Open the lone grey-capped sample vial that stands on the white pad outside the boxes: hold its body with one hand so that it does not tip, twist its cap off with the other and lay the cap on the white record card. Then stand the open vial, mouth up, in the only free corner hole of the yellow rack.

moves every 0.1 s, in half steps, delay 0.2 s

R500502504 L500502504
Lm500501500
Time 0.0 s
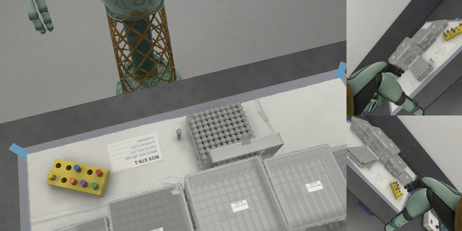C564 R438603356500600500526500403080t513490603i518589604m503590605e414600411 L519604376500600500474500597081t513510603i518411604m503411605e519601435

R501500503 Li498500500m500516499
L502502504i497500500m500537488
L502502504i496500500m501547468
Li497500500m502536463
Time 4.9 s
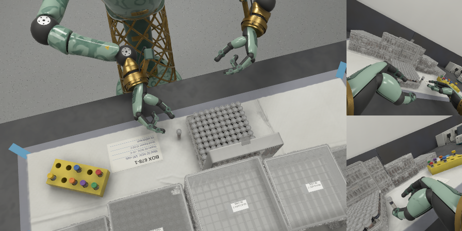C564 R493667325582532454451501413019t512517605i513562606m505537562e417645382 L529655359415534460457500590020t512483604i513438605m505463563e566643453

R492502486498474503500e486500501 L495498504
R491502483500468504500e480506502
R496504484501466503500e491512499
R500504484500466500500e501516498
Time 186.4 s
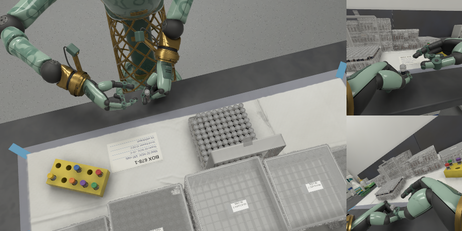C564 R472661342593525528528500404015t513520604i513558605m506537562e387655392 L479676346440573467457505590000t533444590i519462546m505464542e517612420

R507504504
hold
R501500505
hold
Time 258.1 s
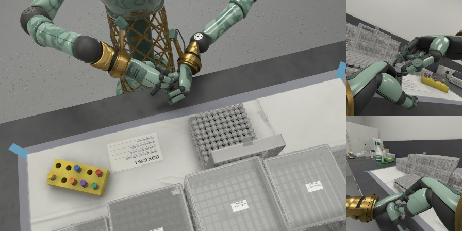C564 R496653350556573539565490425003t514527605i514547605m505537554e414639383 L489666340417529452458526587015t512495604i517469551m504466554e551653423

Lt497490499i501495501
Li500499500
Lt500498501i500502500
Lt500501501
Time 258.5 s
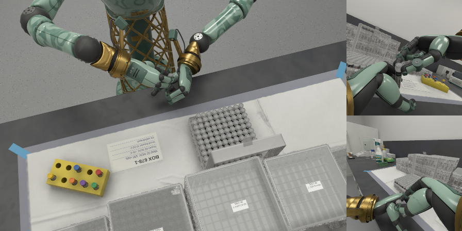C564 R496653350556573539565490425003t513527605i514547605m505538554e414639383 L489666341417529452458526587015t507491603i518462554m504466554e551653423

Rt499507498m500500501 Li500502499
hold
hold
hold
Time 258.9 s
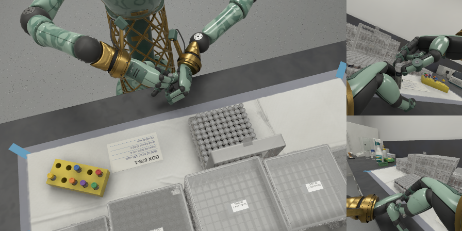C564 R496653350556573539565490425003t513527604i514547605m505537554e414639383 L489666341417529452458526587014t507491604i518465554m504466554e551653423

Li499500500
hold
R497500505501498498500 Li499500501
hold
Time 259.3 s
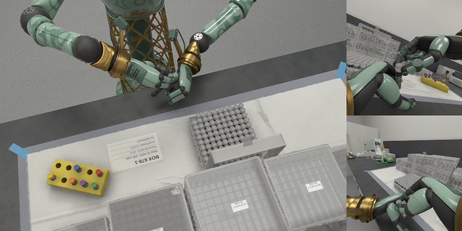C564 R496653350556573539565490425003t513527604i514548605m505537554e414639383 L489666340417529452458526587014t507491604i517465553m504466554e551653423

R497502505501500494500 Li500500501
R495502504502500492500 Li501500500
R493504503503498488500
R493506503504496486500
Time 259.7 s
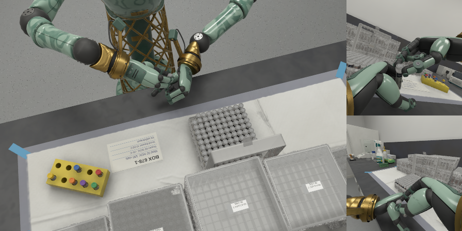C564 R495654350558571540566489425003t512527604i514548605m505537554e413640383 L489666341417529452458526587014t507491604i517465554m504466554e551653423

R492506502506496483500
R491506499505496480500
R490506501504496477500
R490508501507496476500
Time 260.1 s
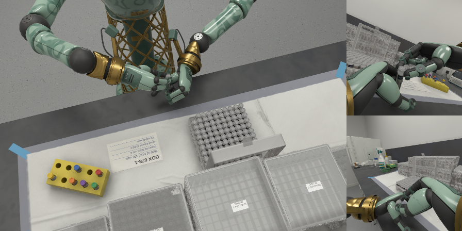C564 R494654350564562544566484427003t512527604i514548605m505537554e410644383 L489666341417529452458526587014t507491604i517465554m504466554e551653423

R490510501507494476500 Lm500500499
R493510500507494476500e511546502
R493508500506496478500e513544501 Lt500501500
R493508503505496480500
